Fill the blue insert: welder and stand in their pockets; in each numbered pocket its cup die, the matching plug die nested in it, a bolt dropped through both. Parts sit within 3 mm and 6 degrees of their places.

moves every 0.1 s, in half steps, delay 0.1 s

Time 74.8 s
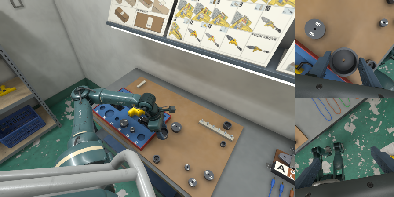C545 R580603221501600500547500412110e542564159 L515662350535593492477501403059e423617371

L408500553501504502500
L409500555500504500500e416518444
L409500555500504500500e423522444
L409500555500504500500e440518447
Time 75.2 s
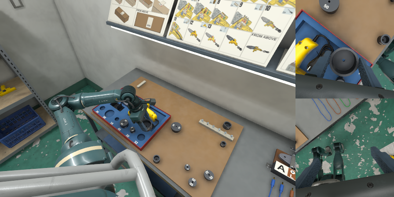C545 R580603221501600500547500412110e542564159 L492662364535593492474501403059e402620360

L407500556499504503500e446510449
L407500556499504503500e456514453
L409500555501504502500
L409500555500504500500
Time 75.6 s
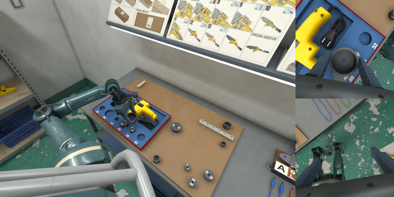C545 R580603221501600500547500412110e542564159 L472662376534594490471500404059e389624348

L409500555500504500500
L409500555501504502500
L409500555501504502500e488506482
L407502556500504500500e492506488
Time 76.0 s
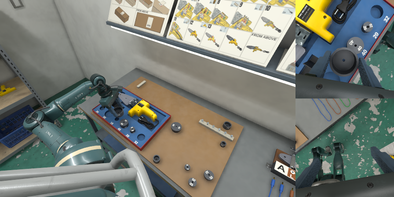C545 R580603221501600500547500412110e542564158 L452662388533594489468501405059e383624341

L420516549500504500500e497502495
L437538538e499502498
L458550526501502502500e498510494
L480548513
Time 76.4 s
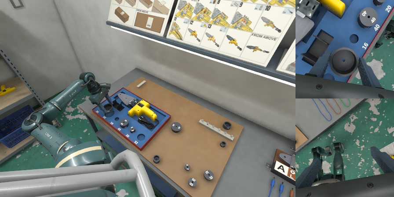C545 R580603221501600500547500412110e542564159 L435668398533594488466500406059e382625339

L495532503
L500514500
hold
hold
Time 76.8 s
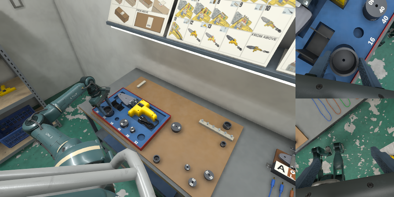C545 R580603221501600500547500412110e542564158 L434674399533594489466501406059e382627338

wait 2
L503498498
L508500497
L509500496
L508504497
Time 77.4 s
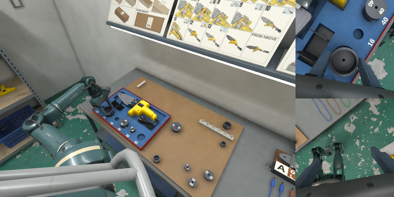C545 R580603221501600500547500412110e542564158 L435674399533594489466501406059e382627339

L503508501
L500510500
L500510500
L500510500
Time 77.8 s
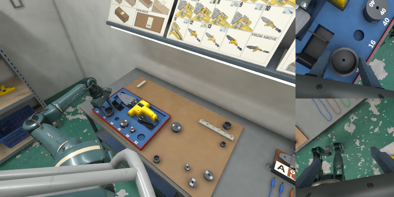C545 R580603221501600500547500412110e542564158 L436675398533594489466501406059e382627339

L500510500
L500512500
L500512500
hold
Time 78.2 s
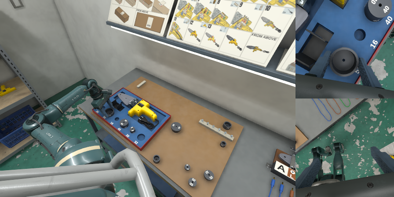C545 R580603221501600500547500412110e542564158 L436678398533594489466501406059e382627339

hold
L500500500500500500515
hold
hold
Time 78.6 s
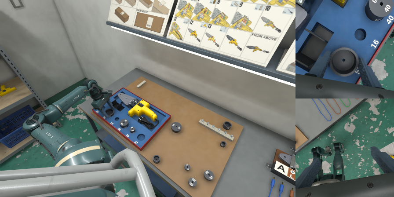C545 R580603221501600500547500412110e542564158 L436679398533594489466501406060e382627339

hold
hold
L500498500
L500496500
L500484500
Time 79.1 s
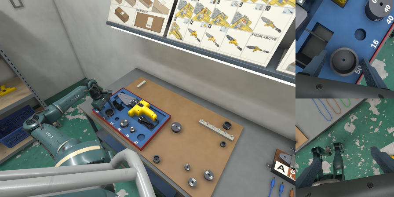C545 R580603221501600500547500412110e542564158 L436678398533594489466501406074e382627339

L500466500
L509446496e501500502
L526432492
L553446486
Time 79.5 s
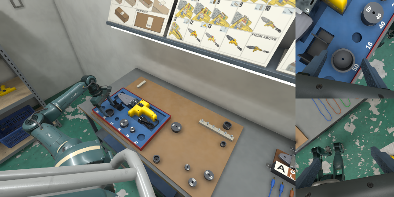C545 R580603221501600500547500412110e542564158 L437669398533594489466501406074e382626339

L577470479
L594490475
L600500473
L600504473e530498537
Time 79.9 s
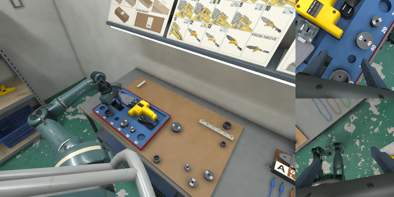C545 R580603221501600500547500412110e542564158 L455663393533594489466501406074e386624344

L600504473e534500540
L597502473
L599504471
L599504474
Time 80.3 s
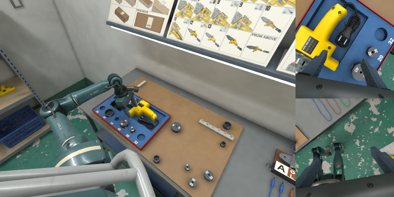C545 R580603221501600500547500412110e542564159 L477664387533594488466500406074e394623353

L600504473
L600504473
L599504474
L599504474
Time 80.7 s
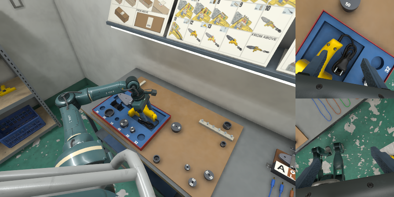C545 R580603221501600500547500412110e542564159 L499665381533594488466500406074e407619364

L597502473
L599502471
L599504474
L594510475e589486517
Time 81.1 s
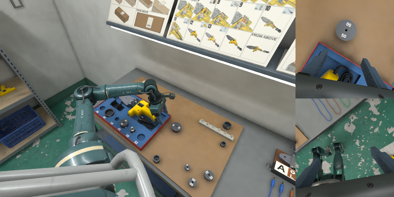C545 R580603221501600500547500412110e542564159 L517665376533594488466500406074e425617372

L585518476e578490512
L559526484
L529534493
L509524499
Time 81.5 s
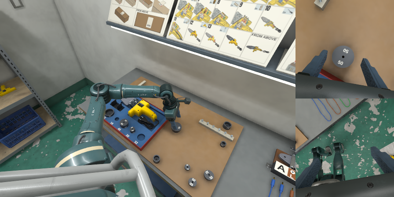C545 R580603221501600500547500412110e542564159 L536670371533594488466500406074e443616375

hold
hold
hold
hold
L500516500
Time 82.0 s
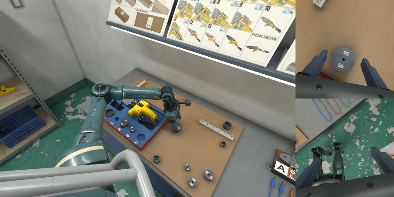C545 R580603221501600500547500412110e542564159 L537672371533594488466500406074e444617375

L500532500
L498536501
L500528500
L499516498
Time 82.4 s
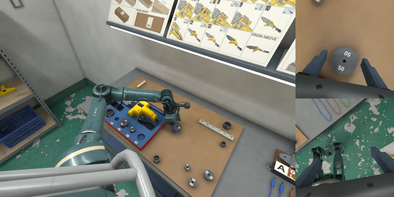C545 R580603221501600500547500412110e542564159 L536678371533594488466500406074e444618375

hold
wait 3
L500500500500500500474
hold
hold
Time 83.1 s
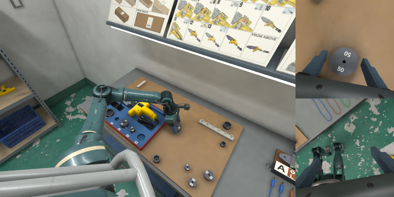C545 R580603221501600500547500412110e542564159 L536680371533594488466500406074e444619375

hold
hold
hold
L500490500
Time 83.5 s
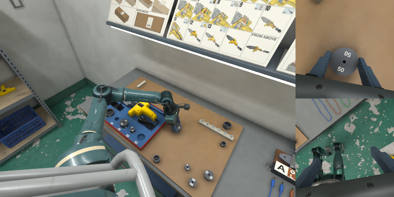C545 R580603221501600500547500412110e542564159 L536680371533594488466500406058e444619375

L500472500
L498448501
L497428502
L480426506
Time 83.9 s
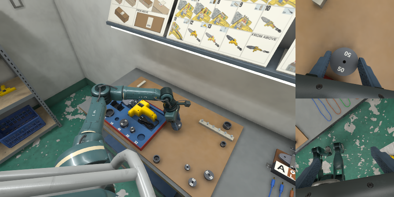C545 R580603221501600500547500412110e542564159 L536672371533594488466500406058e443617375

L453438513
L427460521
L410482525
L404496526
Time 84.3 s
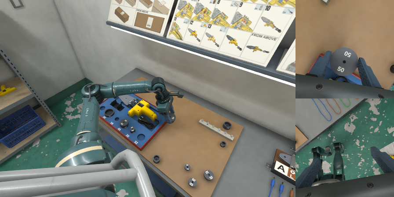C545 R580603221501600500547500412110e542564159 L524661374533594488466501406058e434615374

L404500526
L403502525
L401500526
L403498527
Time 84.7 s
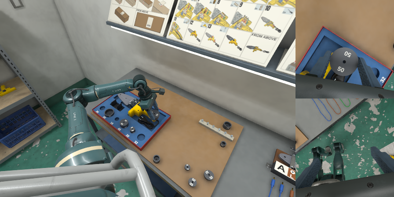C545 R580603221501600500547500412110e542564159 L503661380533594488466501406058e415618368

L403500527e432518457
L404500526e438520455
L404500526e446518457
L404500526e451514456
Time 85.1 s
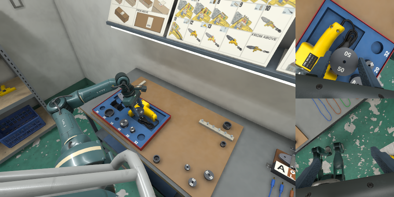C545 R580603221501600500547500412110e542565159 L481661386533594488466501406058e400622358

L404500526e456516457
L403498527
L403500527
L404500526
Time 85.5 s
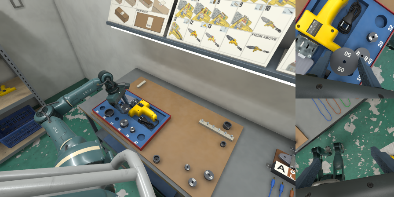C545 R580603221501600500547500412110e542564159 L460661392533594488466501406058e389625349

L404498526
L409506526e481510472
L418522522
L442534515
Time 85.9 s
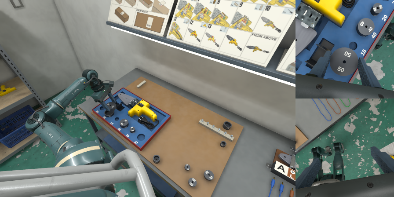C545 R580603221501600500547500412110e542564159 L442662397533594489466501406058e384626341

L471536507
L491526504
hold
L500500500
